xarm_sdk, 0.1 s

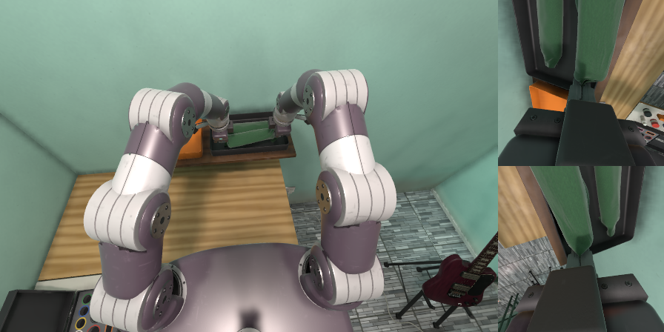R 582 -175 1204, 33 0 -94, 94 0 33, 7. L 577 41 1202, 31 1 -95, -95 0 -31, 6. Base. Head -6 56. Camera 14 -8 1841, 55 -5 -83, -10 -100 0
right.set_servo_cartesian([581.9, -175.4, 1204.0, 160.8, 0.1, 90.1])
right.set_gripper_position(60)
left.set_servo_cartesian([577.4, 41.2, 1201.8, -161.9, 0.4, -89.6])
left.set_gripper_position(57)
base.move(0.0, 0.0, 0.0)
head.move(-5.7, 56.1)

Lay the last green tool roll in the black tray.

right.set_servo_cartesian([592.7, -174.9, 1185.8, 161.4, 0.1, 90.1])
right.set_gripper_position(48)
left.set_servo_cartesian([587.0, 40.9, 1183.7, -162.1, -0.1, -89.6])
left.set_gripper_position(36)
head.move(-5.6, 56.1)
